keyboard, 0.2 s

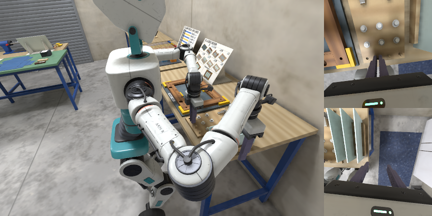R 241 494 403, 0 100 0, 17 0 -99, 68. L 131 605 711, 0 100 0, 28 0 -96, 8. Base. Camera 629, -4 58 81, 100 7 0

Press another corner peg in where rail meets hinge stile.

L> a1 r17 w3 x8
